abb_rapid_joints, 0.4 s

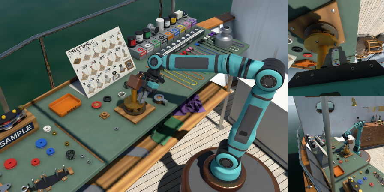R joints -31 -12 116 32 66 -77, 443 356 105, -7 53 -85, -99 -13 0, 17. Base. Camera -597 1037 1168, 64 -43 -64, -56 -83 0
MoveAbsJ [-30.9,-12.2,115.8,32.3,66.3,-77.4], vmax, fine, tool0;
g_MoveTo 17.4;
Set_base [0.0,0.0,0.0];

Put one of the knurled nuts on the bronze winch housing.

MoveAbsJ [-30.7,-12.1,116.6,32.5,65.7,-78.0], vmax, fine, tool0;
g_MoveTo 0.0;
